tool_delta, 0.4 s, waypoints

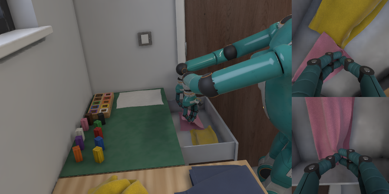R 169 662 1304, 0 100 1, -100 0 -4, 0, tips 0 -8 145, 12 4 146, -12 3 146. L 180 660 1127, -1 100 0, -79 -1 -62, 0, tips 0 6 146, 12 -5 146, -12 -4 147. Base. Camera 1415, -4 41 91, 100 10 0

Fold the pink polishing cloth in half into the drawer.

R501483485500501500501t500516492i500489494m500490495 L510488488500500505500t500481490i500513494m500514493 B500500500
